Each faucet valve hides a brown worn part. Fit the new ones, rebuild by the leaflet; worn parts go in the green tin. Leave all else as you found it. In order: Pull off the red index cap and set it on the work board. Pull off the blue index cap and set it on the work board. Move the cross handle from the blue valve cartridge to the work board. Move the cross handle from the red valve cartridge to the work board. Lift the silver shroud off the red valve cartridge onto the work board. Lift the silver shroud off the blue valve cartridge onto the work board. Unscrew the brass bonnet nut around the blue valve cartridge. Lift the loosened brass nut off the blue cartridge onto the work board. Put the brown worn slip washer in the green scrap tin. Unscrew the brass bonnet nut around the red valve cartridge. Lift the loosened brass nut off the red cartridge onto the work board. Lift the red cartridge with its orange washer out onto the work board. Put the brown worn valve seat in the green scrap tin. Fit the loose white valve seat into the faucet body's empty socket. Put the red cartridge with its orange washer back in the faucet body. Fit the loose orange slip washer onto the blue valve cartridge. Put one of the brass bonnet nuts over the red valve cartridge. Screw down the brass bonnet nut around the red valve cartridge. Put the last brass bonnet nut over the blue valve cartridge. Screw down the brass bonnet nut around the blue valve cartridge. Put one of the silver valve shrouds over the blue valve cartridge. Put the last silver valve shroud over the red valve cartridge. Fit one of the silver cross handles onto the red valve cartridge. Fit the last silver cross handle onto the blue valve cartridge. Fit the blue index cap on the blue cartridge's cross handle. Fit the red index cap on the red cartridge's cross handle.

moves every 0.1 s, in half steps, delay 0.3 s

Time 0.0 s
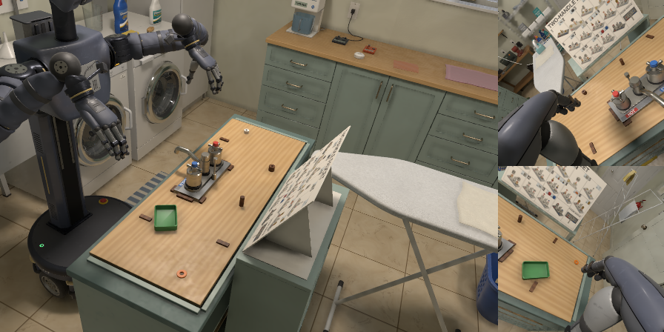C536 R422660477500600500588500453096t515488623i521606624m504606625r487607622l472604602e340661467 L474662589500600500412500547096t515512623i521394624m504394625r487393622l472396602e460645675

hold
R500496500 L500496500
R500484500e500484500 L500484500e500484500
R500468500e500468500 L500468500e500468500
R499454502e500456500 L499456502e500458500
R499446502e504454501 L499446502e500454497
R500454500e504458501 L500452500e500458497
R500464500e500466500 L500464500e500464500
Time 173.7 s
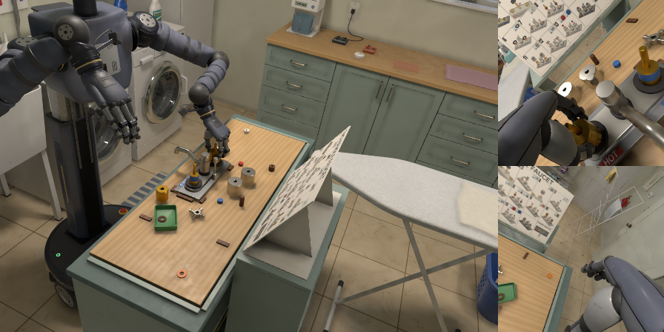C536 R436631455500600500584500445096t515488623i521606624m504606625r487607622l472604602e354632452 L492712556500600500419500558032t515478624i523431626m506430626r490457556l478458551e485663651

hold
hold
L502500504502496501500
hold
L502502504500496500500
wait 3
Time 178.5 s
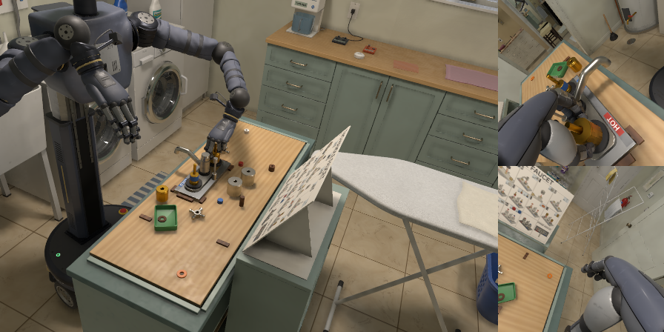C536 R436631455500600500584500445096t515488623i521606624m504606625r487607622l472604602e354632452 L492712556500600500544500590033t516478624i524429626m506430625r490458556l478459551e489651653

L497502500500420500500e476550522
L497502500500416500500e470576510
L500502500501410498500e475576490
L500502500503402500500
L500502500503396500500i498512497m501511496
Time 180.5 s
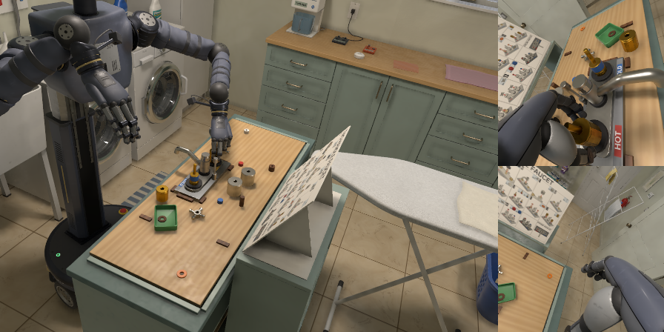C536 R436631455500600500584500445096t515488623i521606624m504606625r487607622l472604602e354632452 L492712557500600501495499600045t515483624i524423625m506423626r490460564l478461557e485656659

L500500497499594502500r500500501
L498500499500598500500
L500500500500600500500
L500498500500596500500t500496500i500504500m500504500
L500498500500570500500t500495500i500505500m500505500e511492433
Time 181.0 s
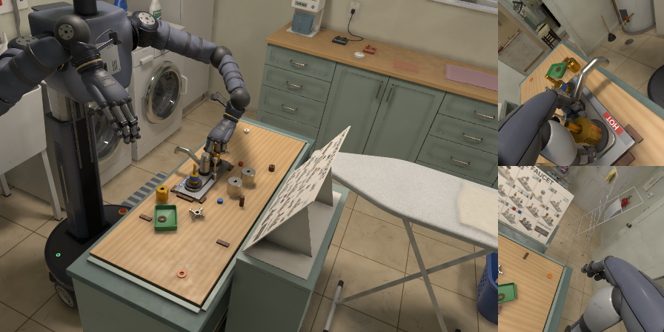C536 R436631455500600500584500445096t515488623i521606624m504606625r487607622l472604602e354632452 L492712557500600500570500572045t515483624i524423625m507423626r490460566l478461559e489657646

L500500500503540500500t500495500i500505500m500505500
L500500503503516500500t500496500i500505500m500506500
Lt501500500i500501500m500501500
Lt501492498i499504499m500503498r500500499
Lt502484496i499507498m500507497r500500497l501499498
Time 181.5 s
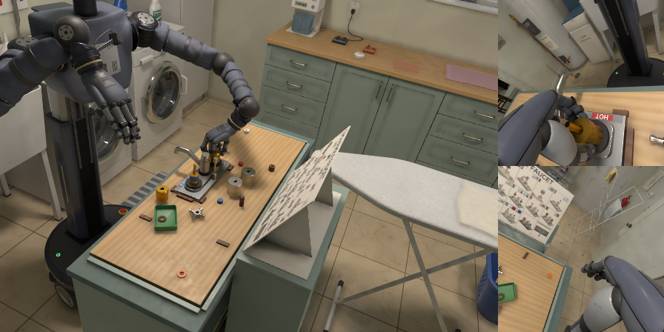C536 R436631455500600500584500445096t515488623i521606624m504606625r487607622l472604602e354632452 L492712556500600500597500526036t515479625i524428626m506429626r490459566l478461559e491656632

L500502500500496500500t502478494i499511497m499510496
L500500500500464500500t502480495r500500497l501499497
L499500502500424500500t502480495i498511498m500511497r500500497
L499500502500402500500i498511498l500500498
L500500503498398499500r500500497l500500498e485490587
L502500501498402499500
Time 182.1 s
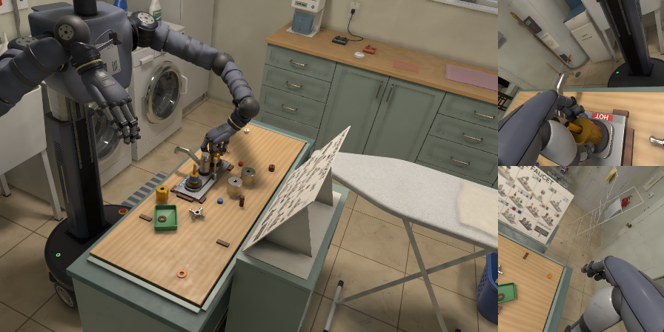C536 R436631455500600500584500445096t515488623i521606624m504606625r487607622l472604602e354632452 L492712556500600501590500543033t515477624i524429625m506430625r490459562l479460556e490657639

L500500500500408500500r500499497l500499498
L500502500500412500500
L499502502500414500500r500499498l500499498e477524536
L499502502500414500500e471552521
L500502500500412500500
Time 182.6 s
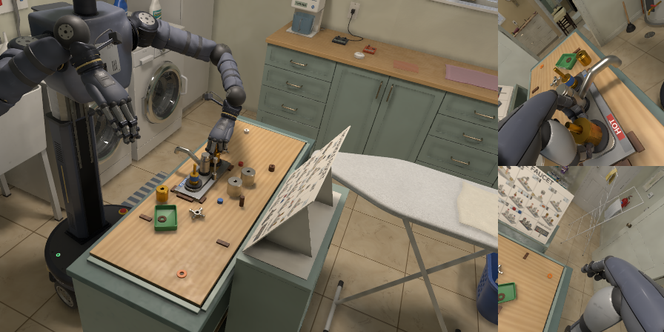C536 R436631455500600500584500445096t515488623i521606624m504606625r487607622l472604602e354632452 L492712557500600501532499595033t514477624i524429625m507430625r490459559l479460554e487655655

L500502500501410498500r500499499l500499499
L500502500501406498500
L500502500500400500500
L500502500500398500500
L500502500503400500500t503483496i499509498m499508497r500499499
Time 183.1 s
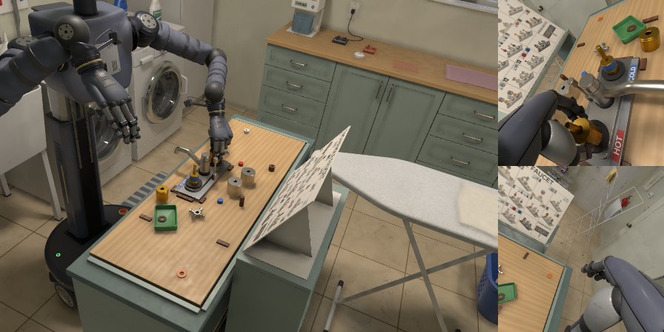C536 R436631455500600500584500445096t515488623i521606624m504606625r487607622l472604602e354632452 L492712557500600500447500585033t514477624i524429625m507430625r490458557l478458551e481666657

L500502500503432500500t501494499i499503499m500503499r500499500
Lt500501500i500499500m500499500r500501500
L500502500503526500500t500502500i500498500m501498500r500501500
L500502500503572500500t500502500i500496500m500497500
L500500503502596501500t500503500i500495500m500496500
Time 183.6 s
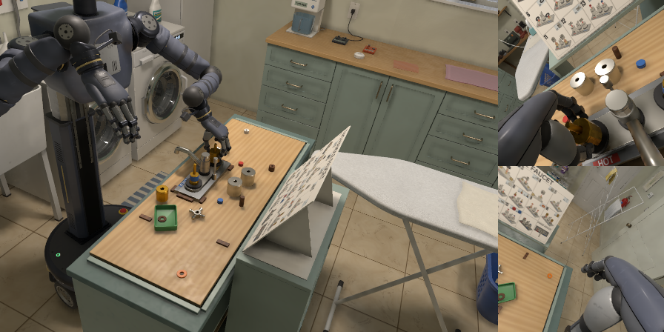C536 R436631455500600500584500445096t515488623i521606624m504606625r487607622l472604602e354632452 L492712556500600499404500528034t514478624i524429625m506430625r490457556l478458551e479677644

L500500503500602503500t500503500
L500500500499600502500m500497500r500500502l500501501e512440553
L500498500497598500500t501501500r500500504l500500503
L502498501497592500500r500501503l500501504e517450513
L503498500499586502500r500501506l501502506
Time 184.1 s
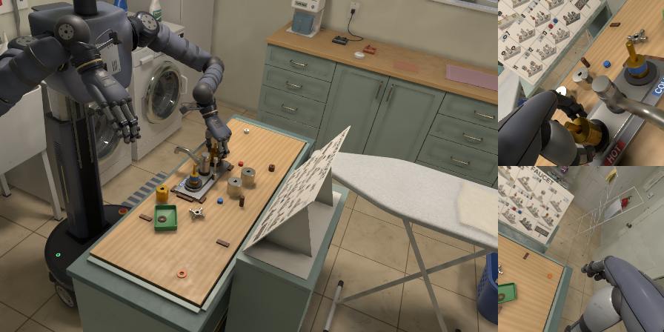C536 R436631455500600500584500445096t515488623i521606624m504606625r487607622l472604602e354632452 L492712557500600501443499582044t514483624i524423625m506424625r490458556l478458551e481665658

L501498498499586502500l501502504
L500498500499590502500r500501504
L500500500499592502500r500500502l500500502
L501498498499596502500i499500500r500500502
L500498497499600502500
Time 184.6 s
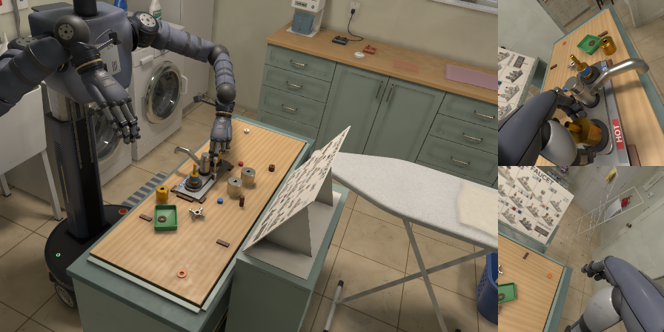C536 R436631455500600500584500445096t515488623i521606624m504606625r487607622l472604602e354632452 L492712557500600501521499598045t515483624i524423625m506423625r490459563l478460558e485658656

L500498497500600500500l501501501
L498500499500590500500t500495500i500505500m500505500
L500500500502562501500
L499500502503532500500i500505500m500505500
L500500503501512498500t500501500i500505500m500505500
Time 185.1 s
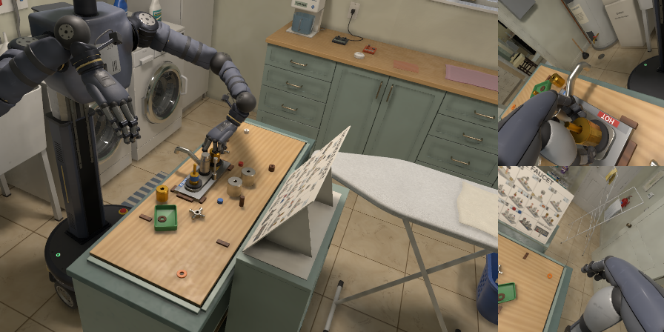C536 R436631455500600500584500445096t515488623i521606624m504606625r487607622l472604602e354632452 L492712556500600499589500546045t515483624i523423625m506423625r490459566l479461560e489660636

Lt501500500i500501500m500501500
Lt501491499i500503499m500503499r500500499l500499499
L502500501t501483496i499507498m500507497r500500497l500500497
L502500501500486500500t502479495i499510498m500510497e502492514
L500500500500446500500i499510498r500500497l501500497
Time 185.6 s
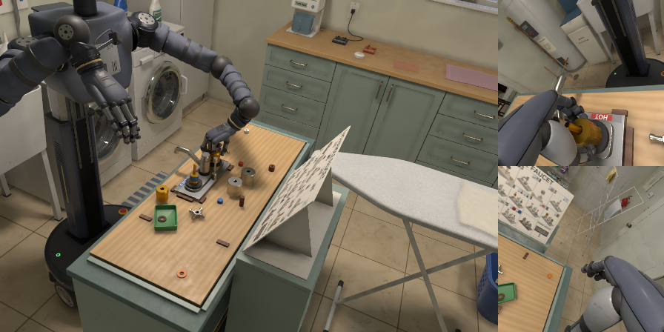C536 R436631455500600500584500445096t515488623i521606624m504606625r487607622l472604602e354632452 L492712557500600500597500526037t515481624i524428626m506429626r490460566l479461560e490660632

L499500502501410498500t502480496i499512498m499511497r500500497l501499497
L499500502500394500500t502480495
L502500501498392499500r500500497l500500498
L502500501498400499500r499500497l500500498
L500500500498408499500
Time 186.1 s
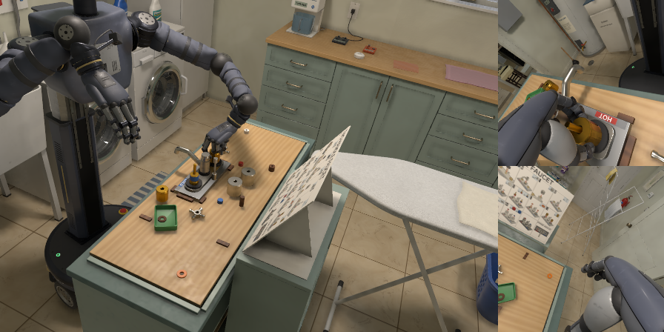C536 R436631455500600500584500445096t515488623i521606624m504606625r487607622l472604602e354632452 L492712557500600501582499558033t515478624i524429625m507429625r491460562l479461556e489659641

L500502500500412500500i498511497r500499498l500499498e483504542
L499502502500410500500e472540526
L498500499500406500500e459578507
L500502500500398500500r499499499l500499499e457590484
L500502500500392500500
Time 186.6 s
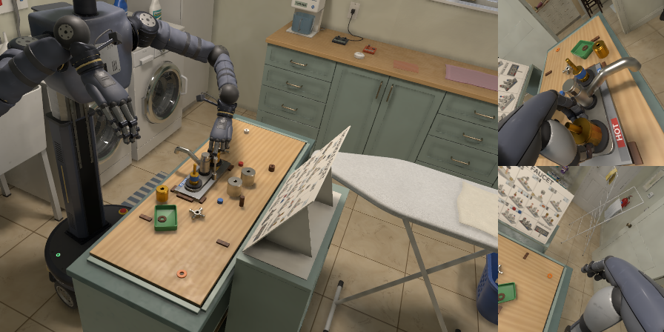C536 R436631455500600500584500445096t515488623i521606624m504606625r487607622l472604602e354632452 L492712557500600501499499600033t514477624i524429625m506430625r490459558l479460552e482662659

L500502500501388498500
L500500500501404498500t502488497i499507498m500506498
L500500500501442498500t500498500i500501500m500501500
L500502500503494500500t500501500i500499500m500499500r501500500
L500502500503550500500t500502500i500497500m500497500
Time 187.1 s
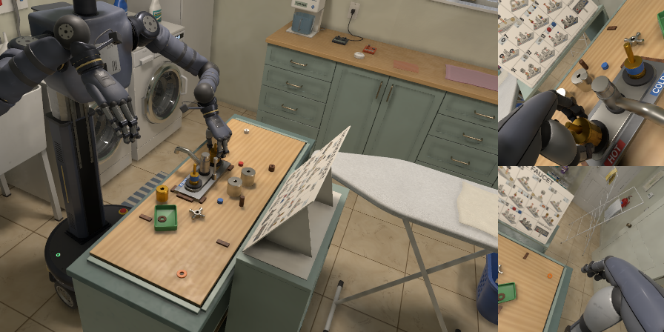C536 R436631455500600500584500445096t515488623i521606624m504606625r487607622l472604602e354632452 L492712557500600499418500558033t514478624i524429625m506430625r490458557l478459551e474681649

L499502502502586501500t500503500i500496500m500496500
L500500503502600501500t500503500i500496500m500496500
L500500503499602502500m500497500r500501501l500501501
L500498500499600502500m500498500r499500503l500500503e524444524
L501498498499596502500t501501500i500499500r499501504l500501503
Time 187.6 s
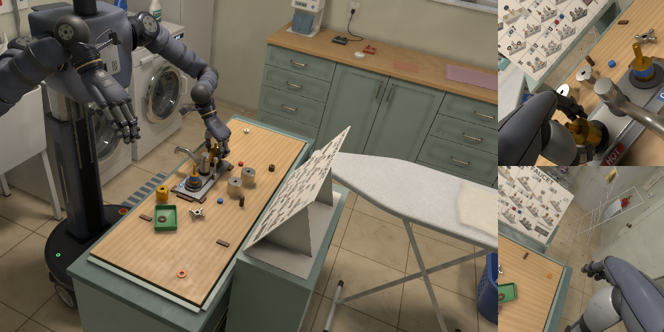C536 R436631455500600500584500445096t515488623i521606624m504606625r487607622l472604602e354632452 L492712557500600501436499577041t514482624i524426625m506426625r491458557l478459551e476674656

L501498498499594502500t501500500r500501507l501503504
L501500498498594503500m501499500r500501505l501502504
L500498500499598502500r500500504
L498498499499602502500l500500502
L498498499499604502500r500500502l500500502
